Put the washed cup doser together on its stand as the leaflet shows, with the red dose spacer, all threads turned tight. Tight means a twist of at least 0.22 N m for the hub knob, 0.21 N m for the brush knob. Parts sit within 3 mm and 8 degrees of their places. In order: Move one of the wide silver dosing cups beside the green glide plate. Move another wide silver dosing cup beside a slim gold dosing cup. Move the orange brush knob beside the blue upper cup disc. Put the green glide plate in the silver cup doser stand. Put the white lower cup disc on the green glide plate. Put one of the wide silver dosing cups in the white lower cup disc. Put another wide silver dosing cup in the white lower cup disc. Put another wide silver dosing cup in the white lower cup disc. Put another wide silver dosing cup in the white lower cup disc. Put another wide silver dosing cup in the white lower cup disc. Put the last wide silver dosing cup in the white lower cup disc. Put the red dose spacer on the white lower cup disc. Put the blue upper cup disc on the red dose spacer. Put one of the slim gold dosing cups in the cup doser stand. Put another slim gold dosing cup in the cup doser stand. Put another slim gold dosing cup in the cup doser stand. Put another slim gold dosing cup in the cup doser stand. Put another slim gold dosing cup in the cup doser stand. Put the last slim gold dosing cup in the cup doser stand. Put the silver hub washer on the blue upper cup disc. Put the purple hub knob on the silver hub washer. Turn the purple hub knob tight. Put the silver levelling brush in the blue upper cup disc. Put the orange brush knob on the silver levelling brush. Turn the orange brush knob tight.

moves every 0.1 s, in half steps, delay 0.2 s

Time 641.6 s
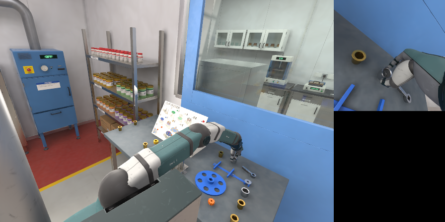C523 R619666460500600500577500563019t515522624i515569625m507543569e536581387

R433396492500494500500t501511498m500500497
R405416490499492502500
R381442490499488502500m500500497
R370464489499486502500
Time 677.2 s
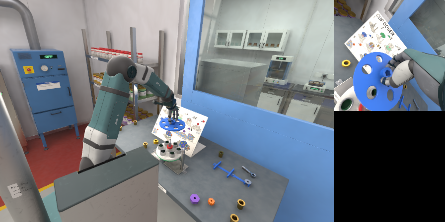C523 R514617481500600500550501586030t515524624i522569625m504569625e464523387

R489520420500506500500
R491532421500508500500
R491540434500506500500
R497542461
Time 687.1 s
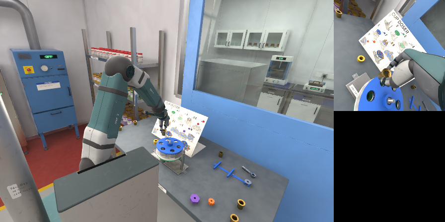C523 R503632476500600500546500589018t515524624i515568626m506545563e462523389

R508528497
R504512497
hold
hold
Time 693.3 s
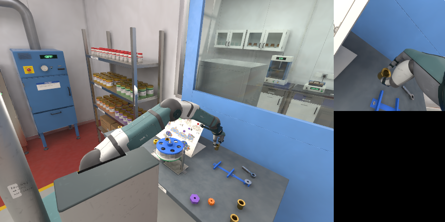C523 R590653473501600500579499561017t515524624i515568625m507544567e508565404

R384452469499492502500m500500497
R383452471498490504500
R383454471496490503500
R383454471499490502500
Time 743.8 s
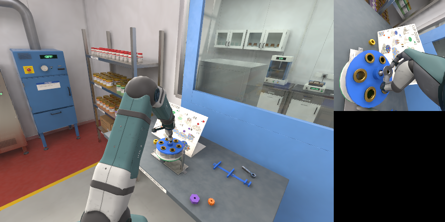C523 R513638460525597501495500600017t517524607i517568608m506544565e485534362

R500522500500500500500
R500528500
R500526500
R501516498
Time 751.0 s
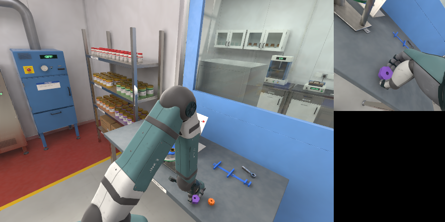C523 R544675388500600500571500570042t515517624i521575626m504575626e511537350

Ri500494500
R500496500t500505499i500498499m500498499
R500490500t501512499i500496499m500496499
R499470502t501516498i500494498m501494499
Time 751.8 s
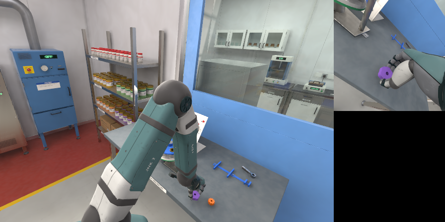C523 R543665390500600500570500572038t515519624i521572625m504573626e504530345

R434424579499474502500
R431430589500472500500
R435434595500474500500
R439438604501476503500
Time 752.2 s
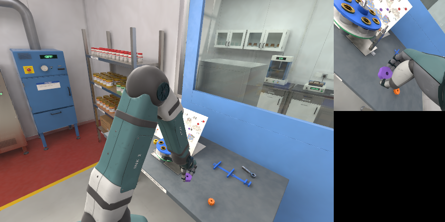C523 R532650403500600500558500581038t515519624i521572625m504572626e492524339

R445440611501478503500
R453444617502480501500
R461448619502482501500
R465450621500484500500
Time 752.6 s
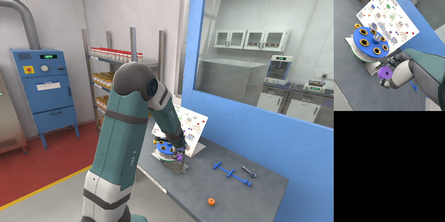C523 R521637424500600500543500590038t515519624i521572625m504572626e485522340

R466452619500486500500
R467468613502488501500
R472490597502490501500
R482518562
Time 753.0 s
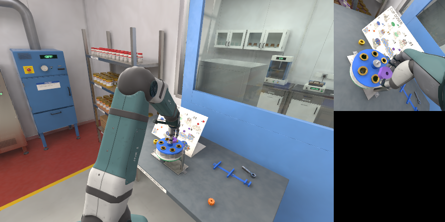C523 R515627449500600499533501594038t515519624i521572625m504572626e484526349

R492536527503498499500
R496528505
R498510499
hold
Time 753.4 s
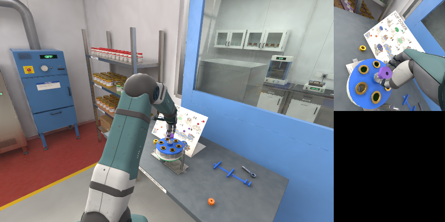C523 R512631460500600500529500596038t515519624i521572625m504572626e485532359

R500500500500500500500
R500500500501498498500
R501500503497488492500
R501502503495480487500
R501502503498486490500
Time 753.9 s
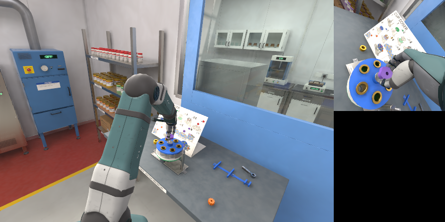C523 R512631460500600500529500596038t515519624i521572625m504572626e485532359

R500502500
R500508500
R500516500
R500522500
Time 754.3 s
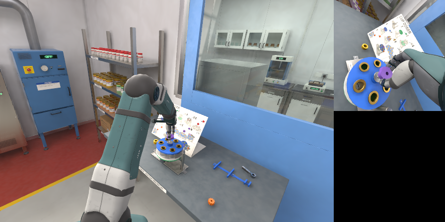C523 R512632460507600499520500598038t515519624i521572625m504572626e485533360

R501520498
R500516500
hold
hold
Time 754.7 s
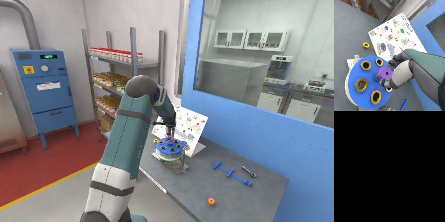C523 R512636460507600499520500598038t515518624i521572625m504572625e486534362

hold
Rt500511498i499494499m501497499
R501498503502502501500t500504500i500498500m500499500
R503498504505504503500t500499500i500501500m500501500
R503498504506504501500t500497500i500503500m500503500
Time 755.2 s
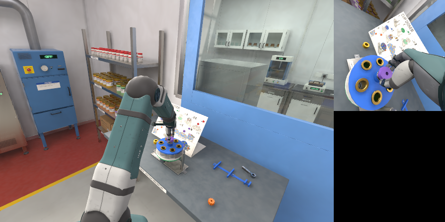C523 R512636460507600499520500598038t516518624i521572625m504572626e486534362

R503500504506504501500t500496500i500506500m500506500
R503502504504504502500t500486499i500517500m500518500
R503500504504504502500t500481499i500519500m500519500
R501500503505504503500t500486500
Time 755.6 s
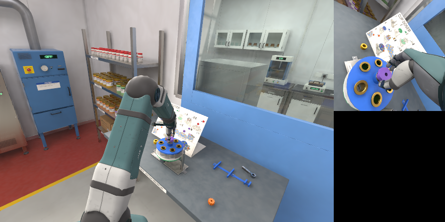C523 R513636461505600503523496597054t515510625i521579626m504579626e486534361

R501500503505504503500t500496500
R501500503504504502500t500502500
R503500504504504502500t500503500
R502500501506504501500
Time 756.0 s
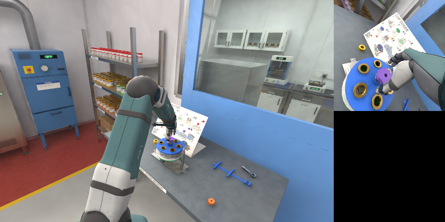C523 R513636462504600506526493596080t515498624i521593625m504593626e486534361

R502498501506504501500
R499498506504502502500
R486500520502498501500
R476502533502494501500
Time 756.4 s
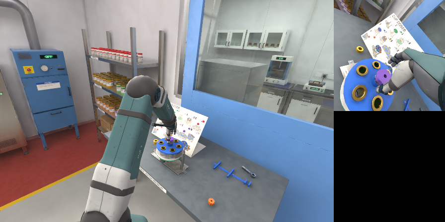C523 R513635463503599510529490595079t515500624i521593625m504593626e486534361

R483500541
R495500542500498500500t500503500
R508500539t499505501
R516500536t496507501
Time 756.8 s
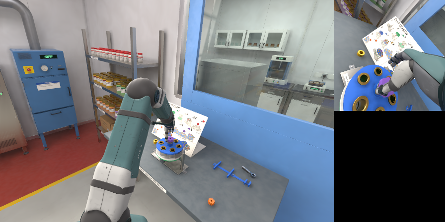C523 R510636469503599510526490596083t517495624i521593625m504593626e485536364

R525500527500502500500t492508501
R532500517500504500500t489508501
R536502504501504498500t487505500
R536502490501504498500t485500499
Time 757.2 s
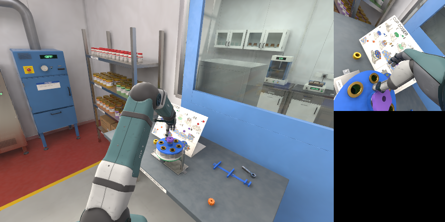C523 R514635476502600510529490595074t525505625i521593625m504593626e487541369

R528502478501504498500t488495499
R518502471501504498500t491493499
R509502467t495491499
R499500464t500491499
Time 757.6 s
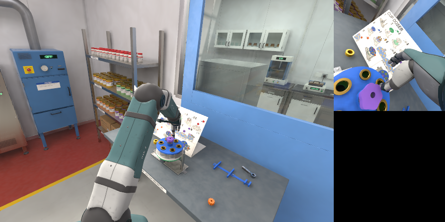C523 R521636473503599510532489594071t509508625i521593625m504593626e490540368

R486500469t503491499
R474500475500498500500t505492499
R469500485500496500500t507495500
R467500495498494499500t509497501
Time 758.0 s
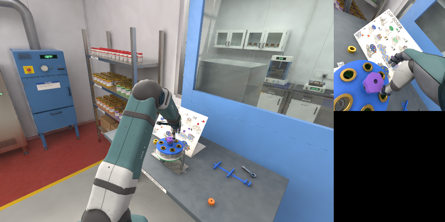C523 R518636466503599511531489594080t506498623i521593625m504593626e488536364

R467500509499494502500t510500501
R469500519499496502500t509503501
R477500529500496500500t507506501
R490500535500496500500t505507501
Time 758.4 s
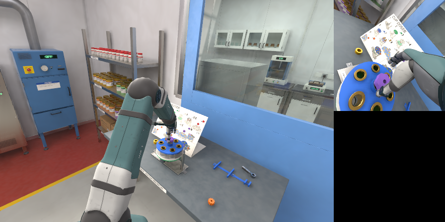C523 R511636467503599510527490596085t515493623i521593625m504593626e486536364

R504500537t502508501
R515500534502502501500t498508501
R526500525502504501500t495508501
R532500517500504500500t492507501
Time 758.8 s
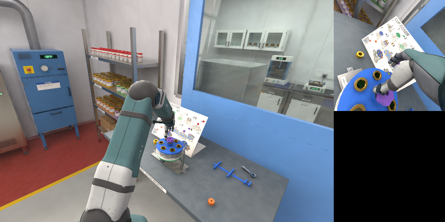C523 R511636474503599510527490596081t524498624i521593625m504593626e486540368

R536500504501504498500
R537502493501504498500t488499500
R529502481500504500500t488495499
R520502472500504500500t489491499
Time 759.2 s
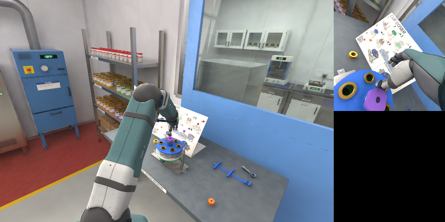C523 R518636475503599510530489595068t520510625i521593625m504593626e489541369

R510502465t493489498
R500502462t497488498
R487500467t502489499
R476500475500498500500t504491499
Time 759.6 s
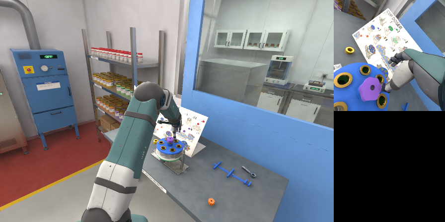C523 R521636470503599510532489594072t508506624i521593625m504593626e490539367

R469500485500496500500t506493500
R467500495500494500500t508496500
R467500509500494500500t509499501
R469500519499494502500t508502501
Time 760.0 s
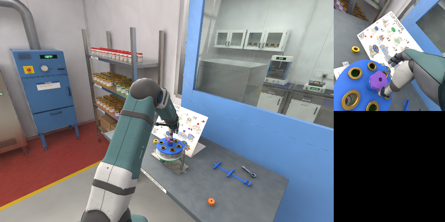C523 R515636465503599510529489595084t509494623i521593625m504593626e487536363

R477500529499496502500t507505501
R490500535t505507501
R505500536t502508501
R515500534t499508501
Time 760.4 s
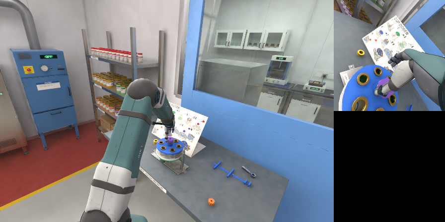C523 R510636470502599510526490596084t520494624i521593625m504593626e486538366

R525500527501502498500t496508501
R533500518501504498500t493507501
R538500505500504500500t490504500
R536502490500506500500t488500500
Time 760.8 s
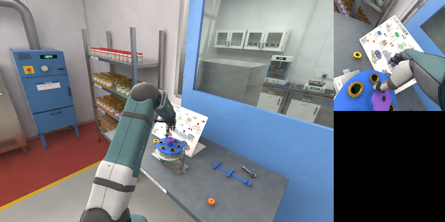C523 R514636476503599510528490595074t525504625i521593625m504593626e487541369

R530502479t487495499
R521502470501504498500t489492499
R511502468t493489499
R499502464t498488499
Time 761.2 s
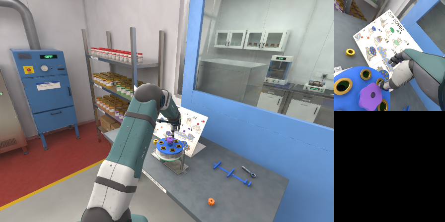C523 R520636473503599510531490594068t513510625i521593625m504593626e489541369

R486500469t502489499
R477500474500498500500t504491499
R469500485500496500500t506493499
R465500494500494500500t508496500
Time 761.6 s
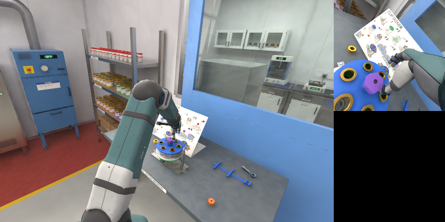C523 R519636466503599510531489594080t507498623i521593625m504593626e488537364

R465500508499494502500t509499501
R471500519499494502500t509502501
R479500530t507505501
R490500535500498500500t505507501
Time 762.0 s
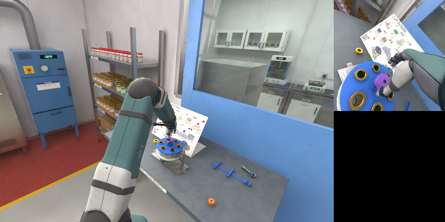C523 R511636467503599510527490596086t514492623i521593625m504593626e486536364

R503500535t502507501
R516500532t498507501
R526500525500502500500t495508501
R532500517500504500500
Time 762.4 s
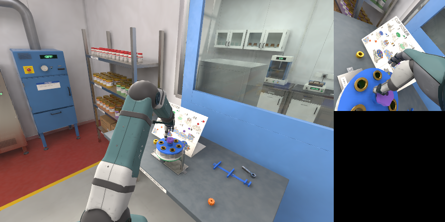C523 R510636473503600510526490596083t523496624i521593625m504593626e486539367

R538500505501504498500t491505501
R537502493501504498500t488500500
R529502481500506500500t486496499
R522502473t488492499
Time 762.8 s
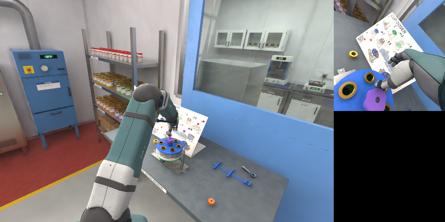C523 R518636475503599510530490595069t521509625i521593625m504593626e489542369

R512502479501502498500t492489498
Rt497489498
Rt500490499
R498500499t503491499
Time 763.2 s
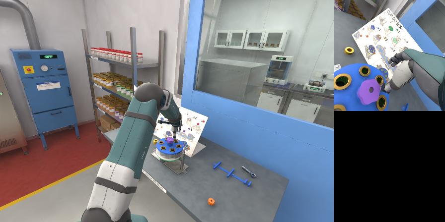C523 R521636472503599510532489594074t508504624i521593625m504593626e490540368

R499500497t505492500
R499500493t507494500
R499502488t508494500
R500502487t510495500
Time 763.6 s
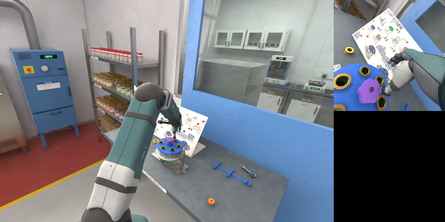C523 R521636472504599510532489594078t507500624i521593625m504593626e490540368

R500502487t511495500
R500502487t512496500
R498502486t513497500
R497500488t514499500
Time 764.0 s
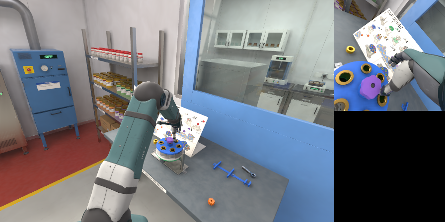C523 R521637469504599510531489594081t509497623i521593625m504593626e489539366

R496500489t514501501
R495500491t515502501
R493500492t515503501
R492500494t514505501
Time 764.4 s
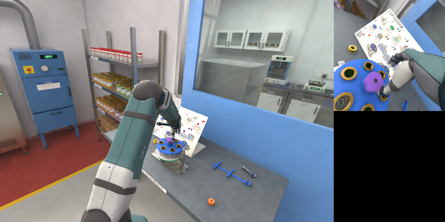C523 R520637467504599510531490594084t512494623i521593625m504593626e489537365

R493500497t513507501
R494500499500500500500t511509501
R495500502t508511501
R495500502t505512501
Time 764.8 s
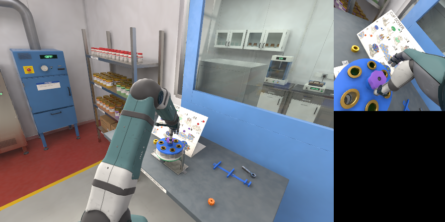C523 R517637465503599510531490595085t519493623i521593625m504593626e488536364

R494500504502500501500t503513501
R493500506t502514501
R493498506t500514501
R494498508502500501500t499514501
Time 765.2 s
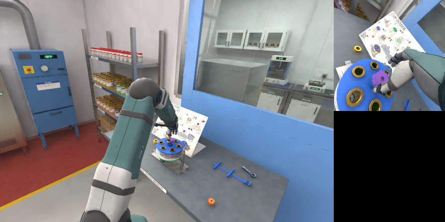C523 R515637465503600509529490595082t522496624i521593625m504593626e487536363

R493498510t498514501
R492498512500498500500t499514501
R492498512t499514501
R494498513503498499500t499515501
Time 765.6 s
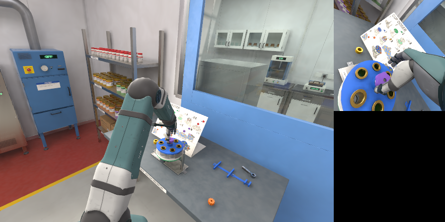C523 R513637465503600510529490595081t518498624i521593625m504593626e486536363

R496498514503498499500t498515501
R495498515
R496498518t498516501
R498498519500498500500
